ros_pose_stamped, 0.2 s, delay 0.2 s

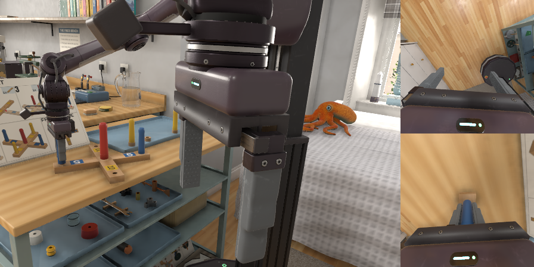R 526 -264 53, 0 0 -100, 24 -97 0, 22. L 374 521 284, 0 1 -100, 0 -100 -1, 110. Base. Camera 487 731 419, -39 -87 -29, -92 39 6
right_pose: {position: {x: 0.5264, y: -0.2636, z: 0.0527}, orientation: {x: -0.993, y: -0.119, z: 0.002, w: 0.001}}
right_gripper: {position: 0.0224}
left_pose: {position: {x: 0.3742, y: 0.5206, z: 0.2837}, orientation: {x: -1.000, y: 0.001, z: -0.001, w: 0.003}}
left_gripper: {position: 0.1100}
base: {forward: 0.0000, left: 0.0000, turn_left: 0.000}

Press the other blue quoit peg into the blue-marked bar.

right_pose: {position: {x: 0.5266, y: -0.2636, z: 0.0383}, orientation: {x: -0.993, y: -0.118, z: -0.001, w: 0.001}}
right_gripper: {position: 0.0004}
left_pose: {position: {x: 0.3742, y: 0.5206, z: 0.2838}, orientation: {x: -1.000, y: 0.001, z: 0.000, w: 0.003}}
base: {forward: -0.0001, left: 0.0000, turn_left: 0.000}
